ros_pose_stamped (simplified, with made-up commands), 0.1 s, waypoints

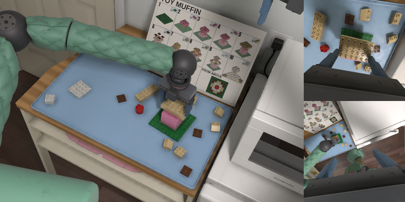R 519 -429 581, 0 0 -100, -48 -88 0, 110. L 636 -220 99, 0 0 -100, -43 -90 0, 89. Camera -105 -216 1079, 60 6 -79, 17 -98 5
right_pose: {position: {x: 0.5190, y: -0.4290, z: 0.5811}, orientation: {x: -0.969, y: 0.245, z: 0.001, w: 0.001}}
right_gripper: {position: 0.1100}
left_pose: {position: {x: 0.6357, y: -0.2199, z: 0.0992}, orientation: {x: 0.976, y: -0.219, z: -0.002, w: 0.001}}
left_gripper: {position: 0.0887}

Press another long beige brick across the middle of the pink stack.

right_pose: {position: {x: 0.5193, y: -0.4292, z: 0.5807}, orientation: {x: -0.970, y: 0.243, z: 0.002, w: 0.001}}
left_pose: {position: {x: 0.6365, y: -0.2203, z: 0.0987}, orientation: {x: 0.974, y: -0.226, z: 0.000, w: -0.002}}
left_gripper: {position: 0.0919}
